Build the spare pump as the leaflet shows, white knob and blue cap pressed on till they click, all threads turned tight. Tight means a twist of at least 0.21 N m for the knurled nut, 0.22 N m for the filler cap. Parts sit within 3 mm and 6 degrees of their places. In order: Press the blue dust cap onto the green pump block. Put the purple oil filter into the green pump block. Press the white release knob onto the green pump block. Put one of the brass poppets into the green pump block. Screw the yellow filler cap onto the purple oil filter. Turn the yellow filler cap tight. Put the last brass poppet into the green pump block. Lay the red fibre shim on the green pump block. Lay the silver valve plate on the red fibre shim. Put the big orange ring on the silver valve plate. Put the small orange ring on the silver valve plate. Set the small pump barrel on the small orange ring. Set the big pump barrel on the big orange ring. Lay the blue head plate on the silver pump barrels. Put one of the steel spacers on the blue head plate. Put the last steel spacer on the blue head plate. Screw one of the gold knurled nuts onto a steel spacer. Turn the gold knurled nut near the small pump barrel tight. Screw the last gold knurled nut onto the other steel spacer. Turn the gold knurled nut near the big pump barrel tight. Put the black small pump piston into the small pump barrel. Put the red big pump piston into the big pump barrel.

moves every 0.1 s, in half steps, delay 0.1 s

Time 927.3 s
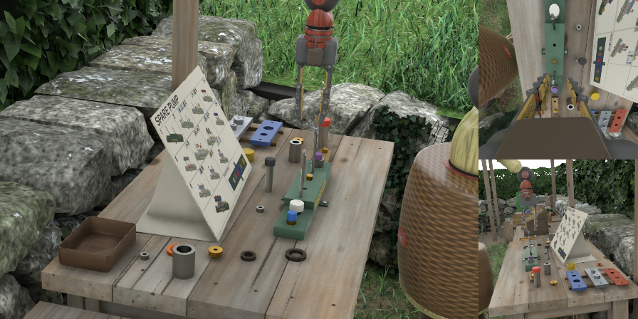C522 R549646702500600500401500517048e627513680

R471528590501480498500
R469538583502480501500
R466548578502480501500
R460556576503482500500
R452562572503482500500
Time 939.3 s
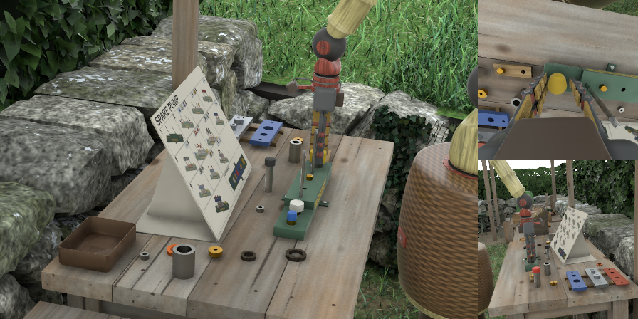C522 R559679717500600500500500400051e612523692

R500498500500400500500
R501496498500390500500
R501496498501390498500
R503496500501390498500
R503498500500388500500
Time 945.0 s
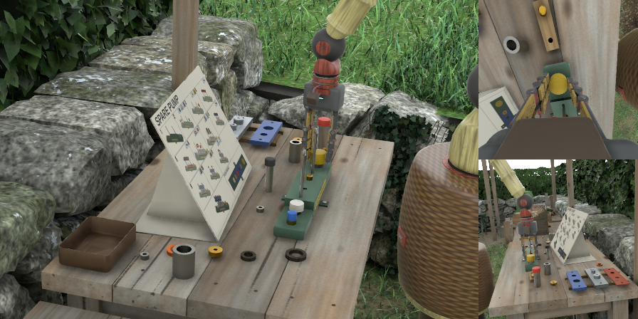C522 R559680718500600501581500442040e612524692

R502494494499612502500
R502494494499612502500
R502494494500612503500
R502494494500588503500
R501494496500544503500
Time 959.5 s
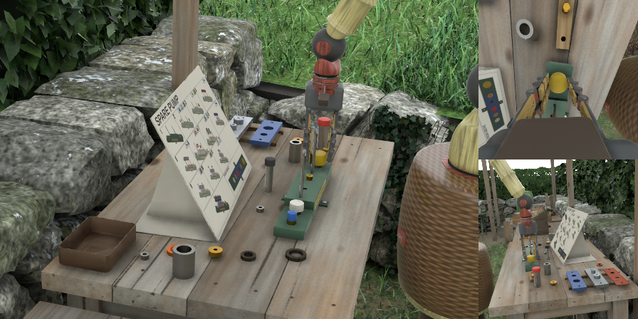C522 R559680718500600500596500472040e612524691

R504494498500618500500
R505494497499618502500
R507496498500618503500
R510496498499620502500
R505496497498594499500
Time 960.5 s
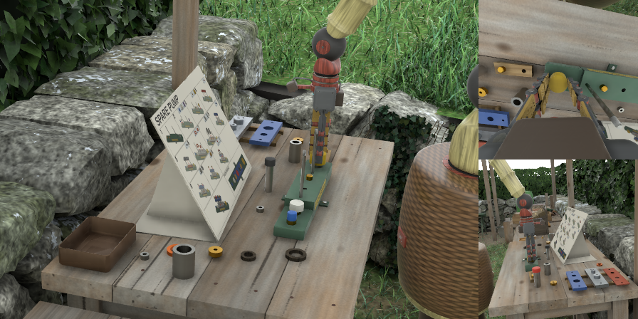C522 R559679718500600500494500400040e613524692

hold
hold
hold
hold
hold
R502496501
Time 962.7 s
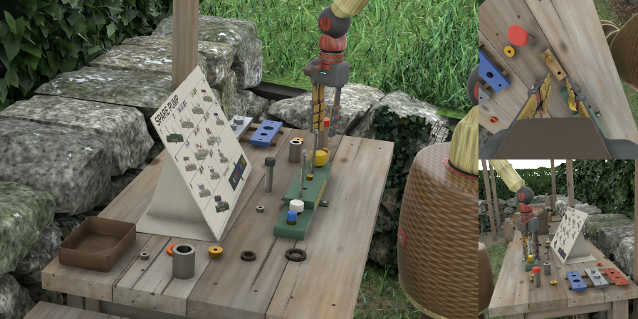C522 R565673746500600499581500442036e616524703

R512530546503448500500
R509530527502466501500
R506530512502482501500
R505518504
R503504500501498498500
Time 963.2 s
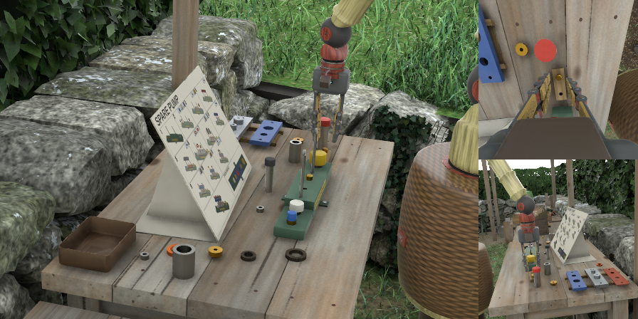C522 R567682755500600499596500474036e612529711

hold
hold
R501508498502500501500
R503518497
R504522495
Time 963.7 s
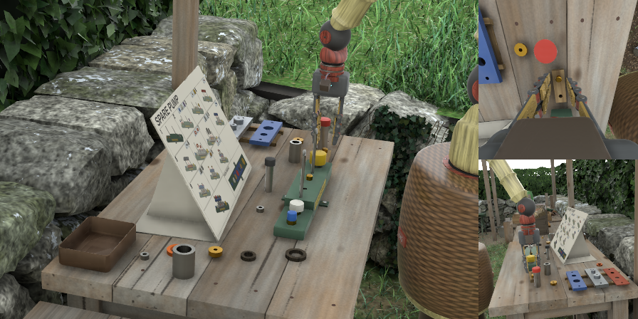C522 R567684755500600500597500474036e611530712

R504518495
R504514495
R503508497
R501502498
hold
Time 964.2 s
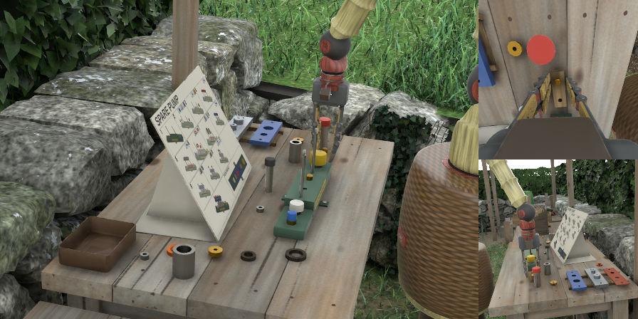C522 R567688754500600500597500474036e609532713

R501498498500500500464
hold
hold
Re491490511
Re491490511
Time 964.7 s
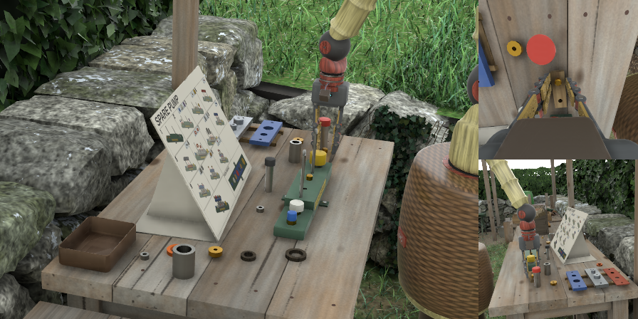C522 R567689754500600500597500474028e609532714

hold
hold
hold
hold
hold
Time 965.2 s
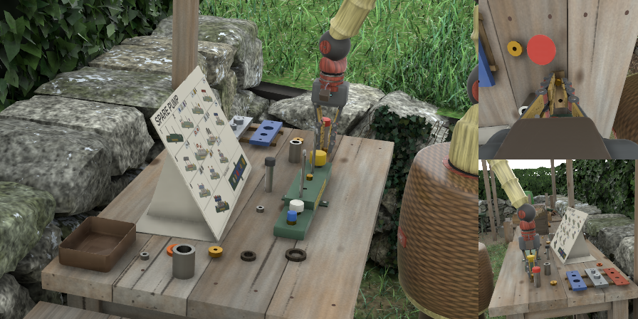C522 R567689754500600500597500474014e608532714

hold
hold
R504470498
R505444494
R511432480
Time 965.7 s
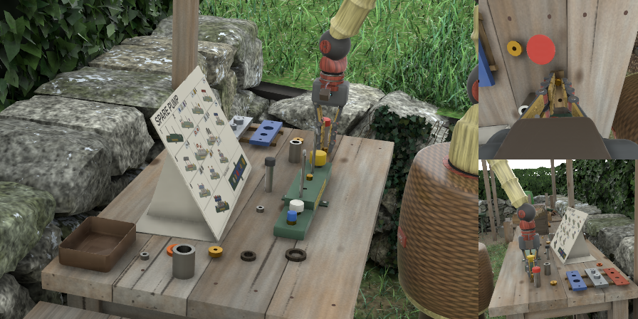C522 R567685754500600500597500474014e611528711

R518436461
R526454439
R531474420
R534486404
R531488397
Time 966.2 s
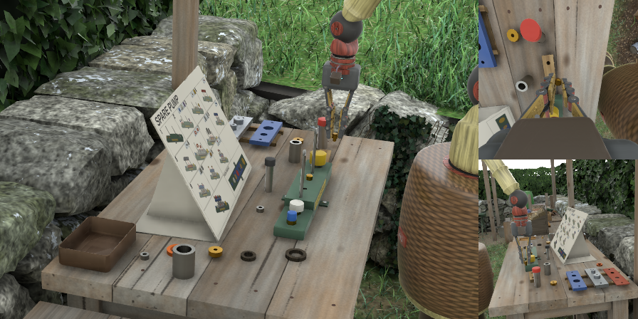C522 R573673739500600501597500474014e622520696

R528490392
R521490391
R511490391
R501490390
R485490391496500502500
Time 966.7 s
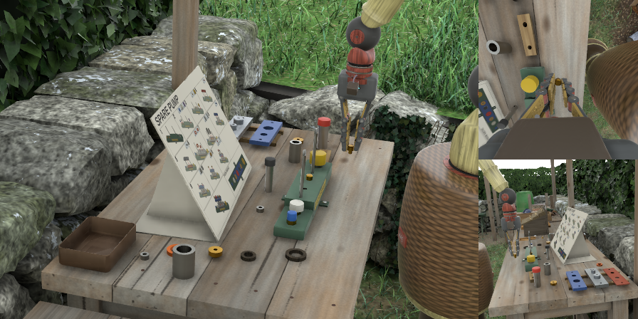C522 R579671711500600502597500474014e632516681

R470490394
R451490404
R435490415
R419490428
R414492441
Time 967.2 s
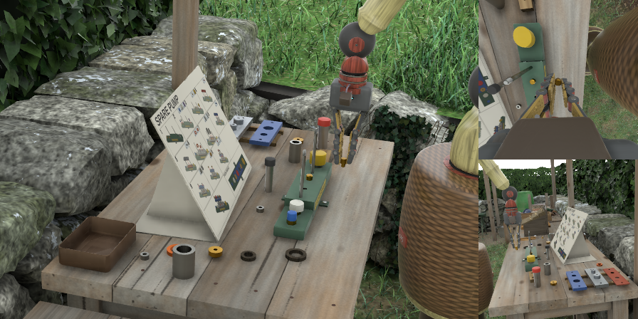C522 R567669685500600502597500474014e627516676

R419498458
R432508473
R454522487
R475532493
R491522498
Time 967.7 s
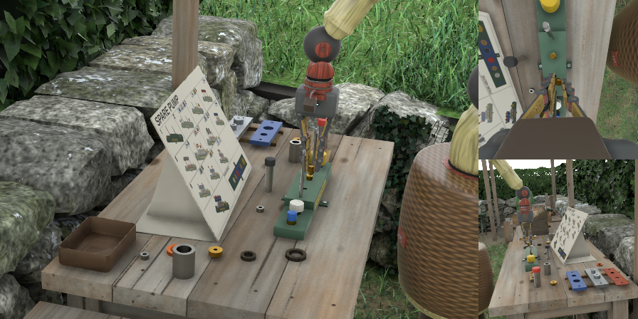C522 R549672676501600500597500474014e612520674

hold
hold
hold
hold
R499498502
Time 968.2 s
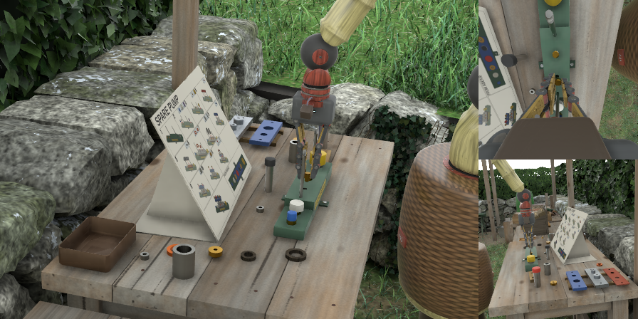C522 R549674676500600500597500474014e611521674

hold
R499498504
hold
hold
hold
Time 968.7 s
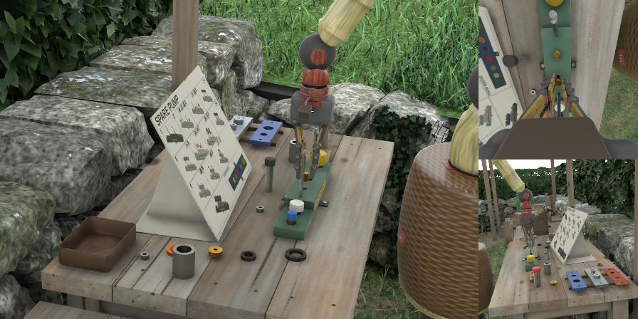C522 R548674676500600500597500474014e611521675

R502504501
R503510503
R503514503
R502514501
R502512501
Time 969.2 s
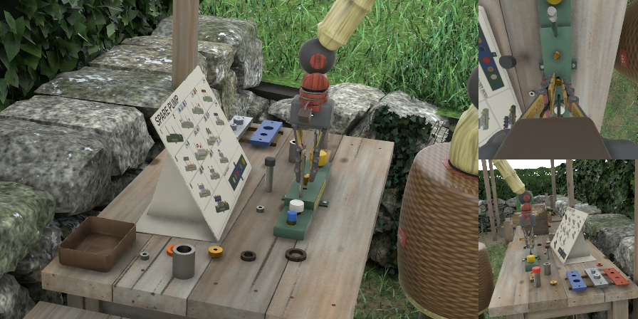C522 R548678676500600500597500474014e608522675

R502510501
R502508501
R502508501
R502508501
R502508501
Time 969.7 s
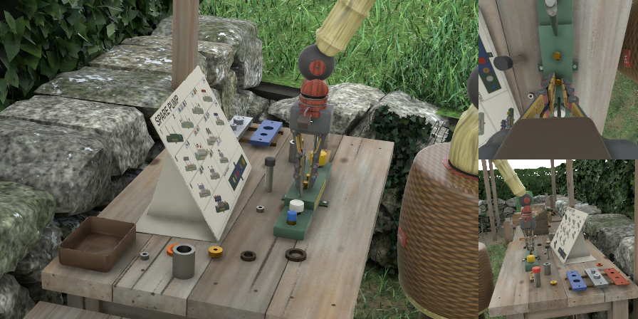C522 R548681676500600500597500474014e606524675

hold
hold
R502498501500500500515
hold
hold
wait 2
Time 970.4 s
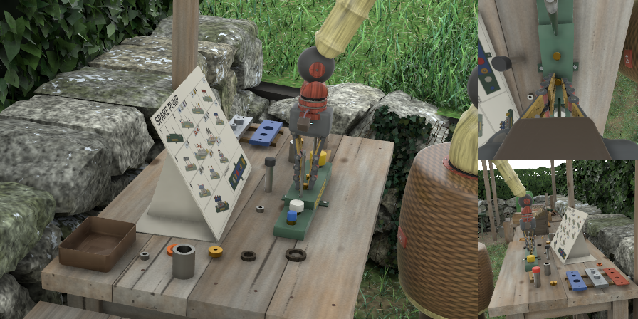C522 R548681676500600500597500474018e605524675

hold
hold
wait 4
R503498500
R504498501
hold
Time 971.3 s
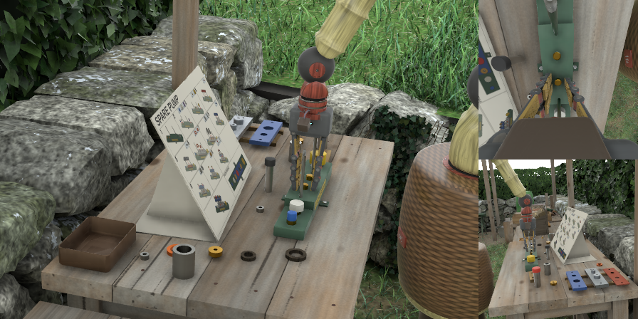C522 R548682676500600500597500474029e605524675

R504496501
hold
hold
R502472501
R501444506500498500540
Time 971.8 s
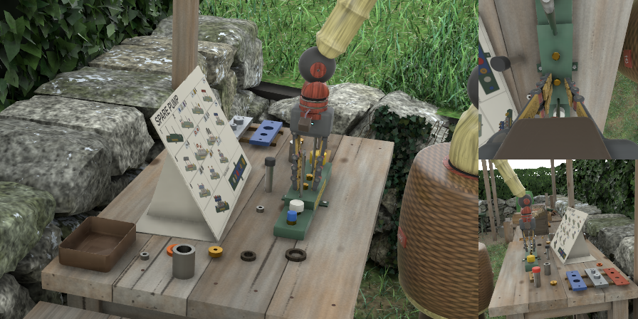C522 R548680676500600500597500474029e607523675

R496426515500490500540
R489422527500480500540
R481416536500474500540
R478412544500470497540
R477420548501466498540
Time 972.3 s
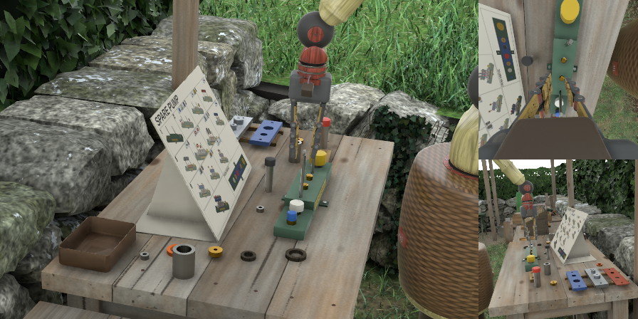C522 R545658683500600500600500493037e620516676

R476436552500462500536
R474460558501456498500
R466480568501450498500
R461498577501444498500
R457506586500438500500
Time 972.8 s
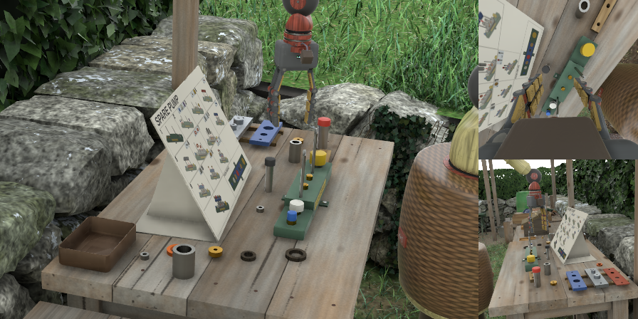C522 R536649700500600499593500536073e616516681

R456510590502434501500
R456510593502432501500
R457510591503430500500
R456510590503430500500
R454510589502430501500
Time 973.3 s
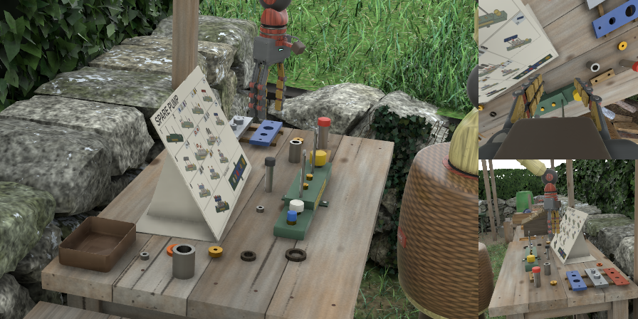C522 R523653725501600499553500585073e602523693

R453510591502432501500
R457510589503432503500
R457510586503434503500
R460514578502438501500
R462522572502442501500
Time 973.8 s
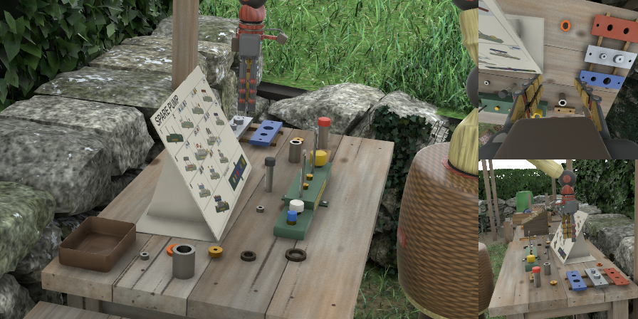C522 R510657749500600499494501600073e590534706

R463530575502442501500
R459534580503438503500
R459538583504436501500
R458538581503436500500
R458536581502438501500
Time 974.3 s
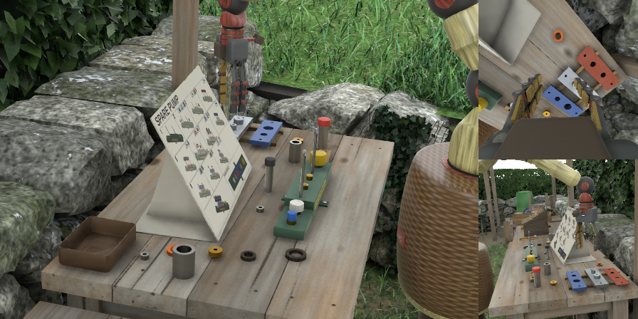C522 R499667771501600499440501580073e577550721

R458536581502436501500
R459534580502436501500
R460534578502440501500
R467532566503448503500
R474530551503458503500
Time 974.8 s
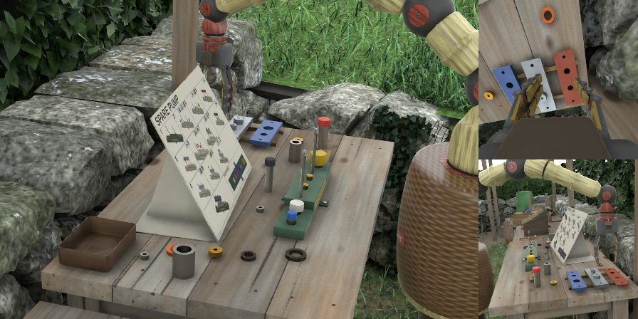C522 R487678793501600499407501535073e568574734

R483530530503474503500
R492530514502486501500
R497518503
R500502500
hold
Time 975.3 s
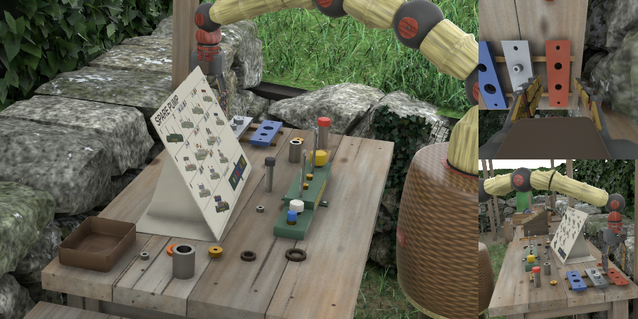C522 R484684798501600500403501522073e565583737

hold
hold
hold
R504496495
hold
R504494495
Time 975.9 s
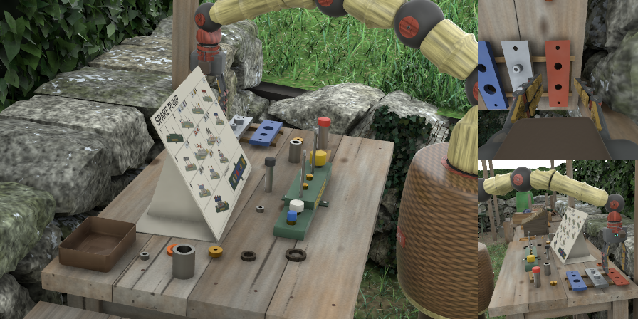C522 R484684798500600500403500523073e565582737

hold
hold
hold
R501506498
R503516500499502502500
R503522500499504502500
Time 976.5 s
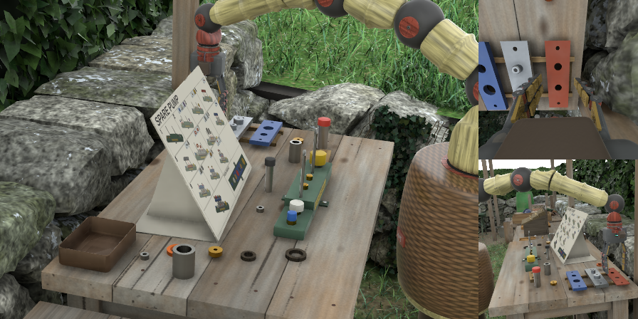C522 R484686798500600500403500523073e565584738

R503520500502504501500
R504514498502502501500
R503506497
R503500497
hold
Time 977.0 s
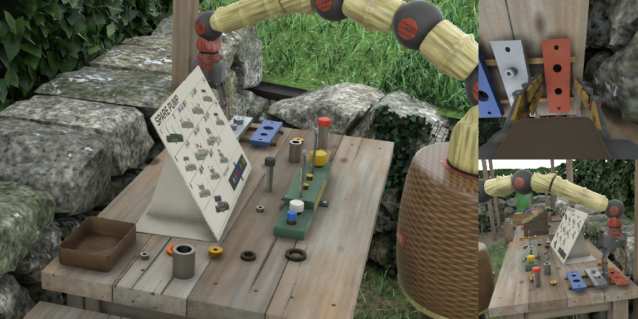C522 R484690798500600500403499525073e565586738

R504496498500500500460
R504496498500500500460
R504496498500500500460
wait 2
R503496497500500500460
R503496497500500500460
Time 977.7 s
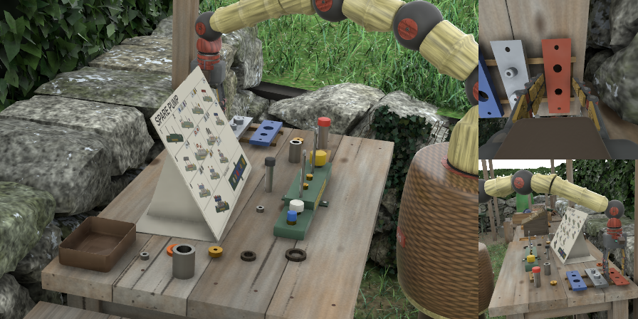C522 R484690798500600500403500525057e565586738

R503496497500500500490
R503496497500500500490
R503496497500500500490
hold
hold
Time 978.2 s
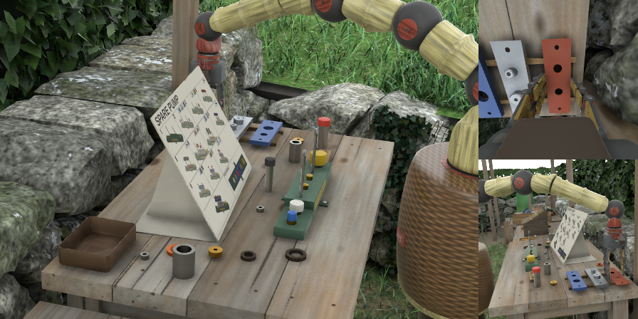C522 R484690798500600500403500525055e564586738

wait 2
R504474498
R507452495500504500500
R511438483502512501500
R520440465500524500500
R531440445500540500500
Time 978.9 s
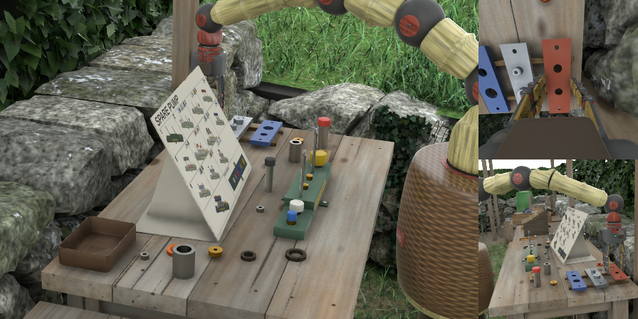C522 R486682796499600500405499531055e567575735

R539440432500550500500
R543440424500556500500
R544438423497560500500
R545438421497560500500
R547438422498560499500
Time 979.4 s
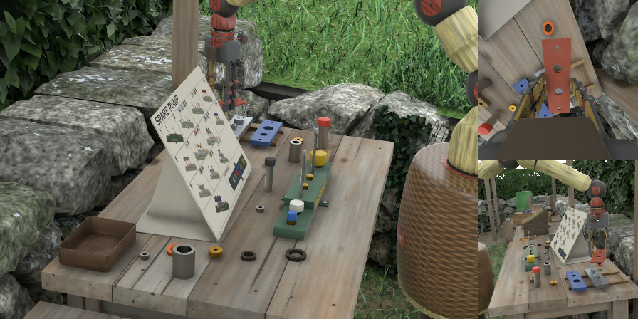C522 R496666777499600501432498573055e578550721

R545438421497560497500
R545438421497560497500
R544438423498560499500
R544438423498560499500
R544440423498560499500
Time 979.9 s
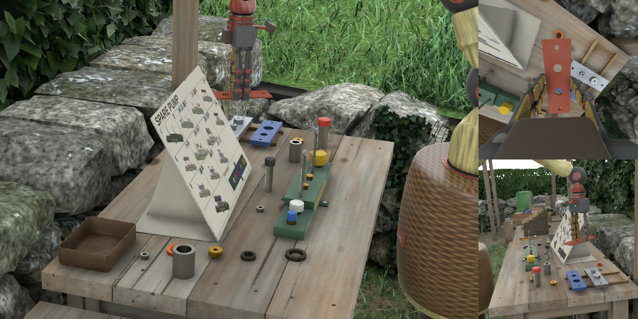C522 R508651756499600501482499598055e592532707

R543444424498558499500
R540456427497556500500
R541472430497556500500
R543486424498560499500
R548496415498566499500
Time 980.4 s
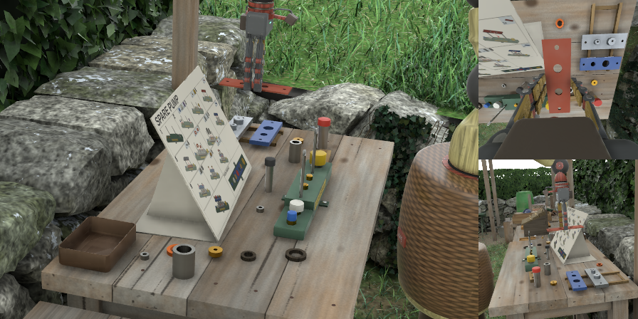C522 R520640736499600501535500593055e605521694

R551500408498568499500
R552498406499570502500
R554498407499572502500
R554500407497572500500
R552502406497572500500
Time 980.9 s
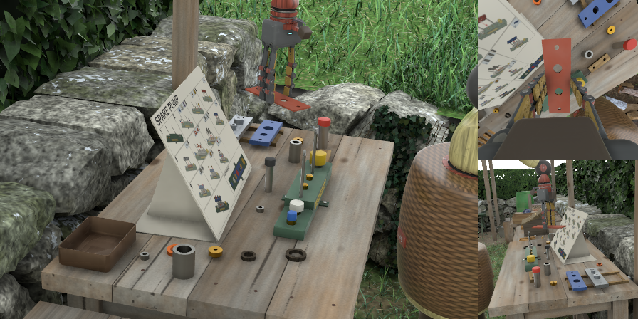C522 R533641712499600501585500552055e620515682

R550502409497572500500
R549498414497570500500
R547500419497564500500
R539506432497552500500
R530514450497540500500
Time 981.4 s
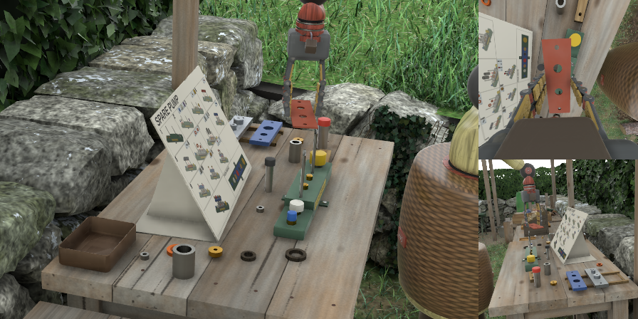C522 R546642688499600501600501492055e632513675

R518524468497526497500
R508530483498514499500
R504520495
R504504501499502502500
R504496501
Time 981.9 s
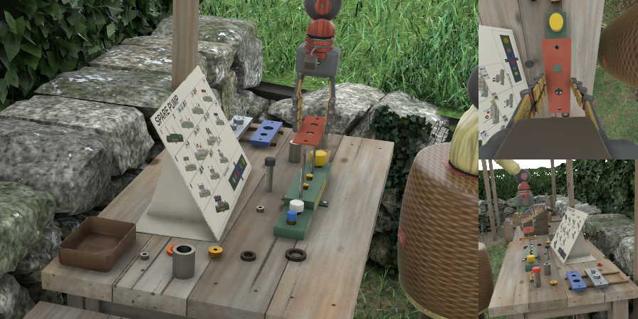C522 R550649682500600500597500475055e631513675

hold
hold
hold
R500498503
R501498506
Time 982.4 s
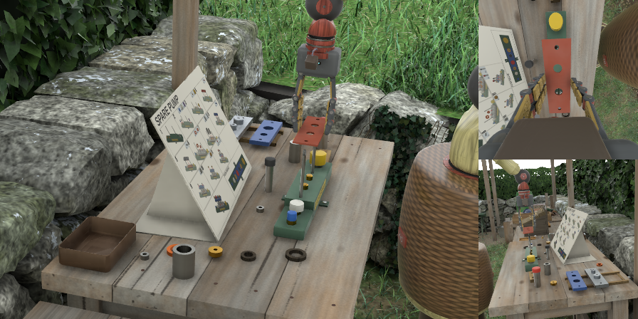C522 R550648682500600500597500474055e631513675

hold
hold
hold
R501504498
R501512498
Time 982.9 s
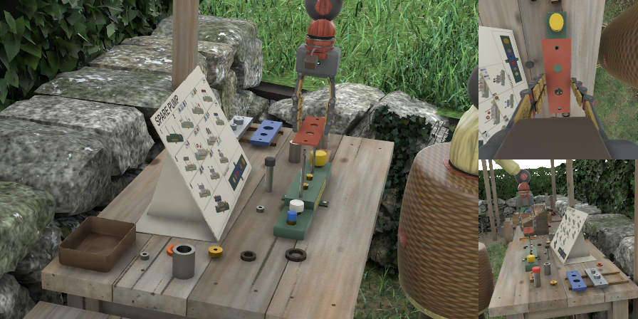C522 R550649682500600500597500474055e631514675

R502516501
R502516501
R502514501
R503510500
R500510500
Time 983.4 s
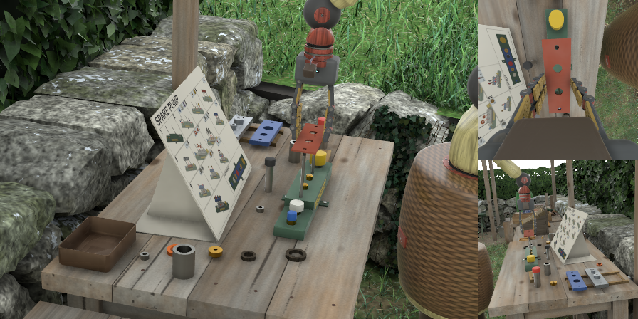C522 R549654682500600500597500474055e627515675

R497512500
R497510500
R500506500
R504502501
R509502502
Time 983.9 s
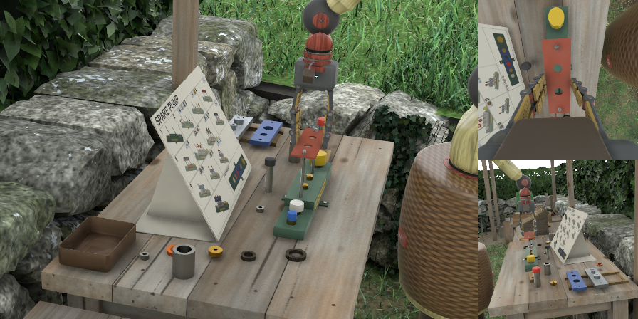C522 R549656682500600499597500474055e626515675

R512502502
R510500503
Re486494502
R505498504
R503502503
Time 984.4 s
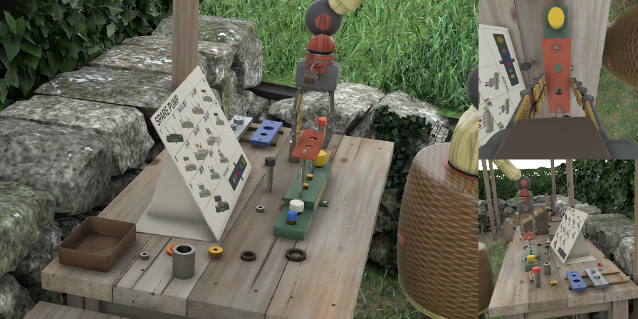C522 R550657682499600500597501474055e626515676

R500504500
hold
hold
hold
hold
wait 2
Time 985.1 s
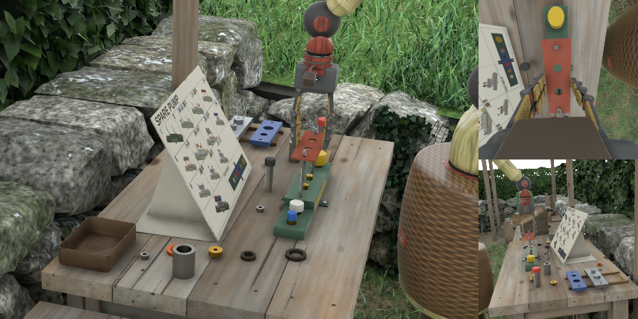C522 R550658682500600500597500474055e624515676

R503496500
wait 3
R503518503
R503538503
R502548501
R503550500
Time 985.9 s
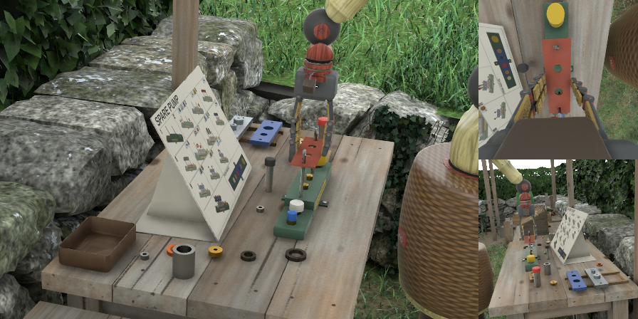C522 R550665682500600500597500474055e619517676

R503550500
R503548503
R503546503
R503542500
R503530500
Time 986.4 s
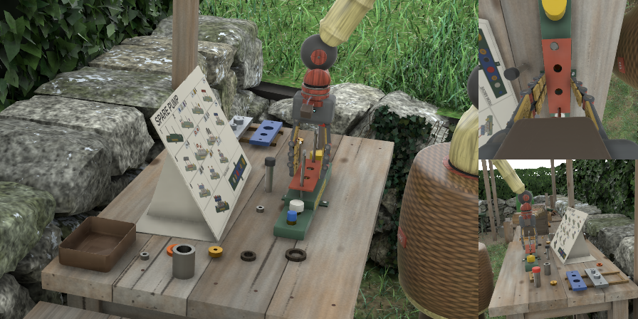C522 R550678682500600500597500474055e609523677

R502518501
R502510501
R502506501
hold
hold
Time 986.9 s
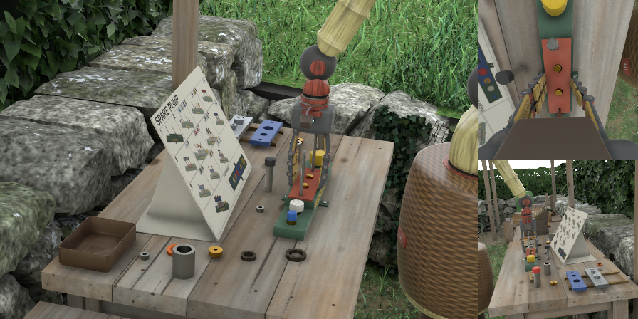C522 R550682682500600500597500474055e606524677

R503500500500500500514
hold
hold
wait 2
R502498501
hold
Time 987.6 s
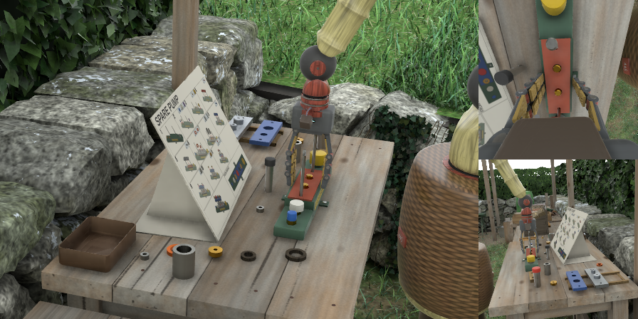C522 R550682682500600500597500474069e606525677

hold
hold
hold
R503470500
R502442501
R502422504
